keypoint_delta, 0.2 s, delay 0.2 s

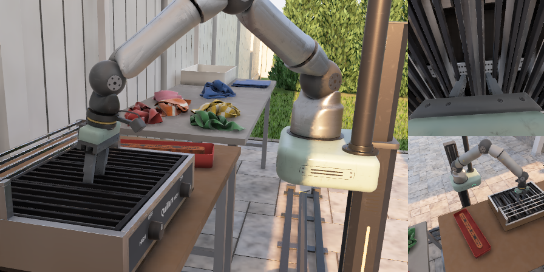R -238 340 911, -17 98 4, -23 0 -97, 46. Camera 441, 1 26 97, 100 -3 0

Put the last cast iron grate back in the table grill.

R514456496504500500504500500
